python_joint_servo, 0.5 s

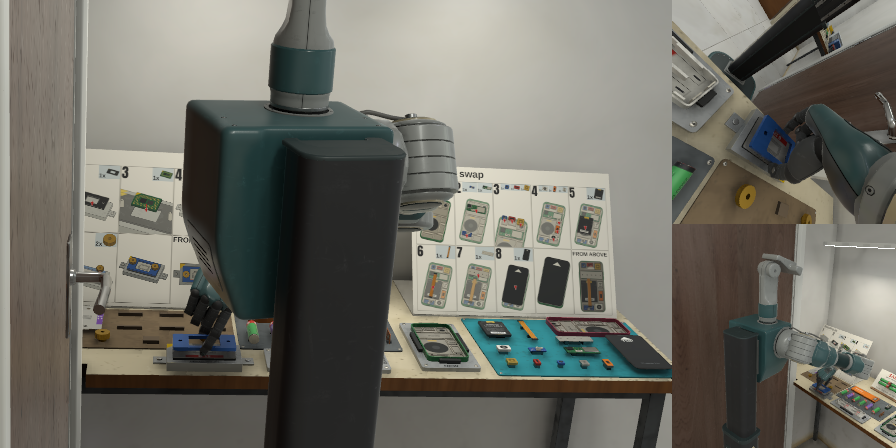R joints 64 26 -86 66 112 -86 -139, 500 -39 38, 8 32 -95, -97 24 0, 34, tips 15 13 125, 15 78 125, 6 45 62, -10 42 56, -22 42 51. Torso joints 777. Base. Camera -1098 444 768, 88 -39 -29, -38 -92 9
arm.servo_j([1.125, 0.460, -1.493, 1.152, 1.949, -1.494, -2.417])
arm.gripper.move(0.034)
arm.move_thumb(0.015, 0.013, 0.125)
arm.move_index(0.015, 0.078, 0.125)
arm.move_middle(0.006, 0.045, 0.062)
arm.move_ring(-0.010, 0.042, 0.056)
arm.move_little(-0.022, 0.042, 0.051)
torso.move(0.777)
base.move(0.000, 0.000, 0.000)

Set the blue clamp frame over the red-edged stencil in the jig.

arm.servo_j([1.124, 0.462, -1.504, 1.151, 1.953, -1.485, -2.423])
arm.gripper.move(0.019)
arm.move_thumb(0.016, 0.031, 0.122)
arm.move_index(0.016, 0.060, 0.122)
arm.move_middle(0.006, 0.045, 0.063)
arm.move_little(-0.021, 0.041, 0.051)
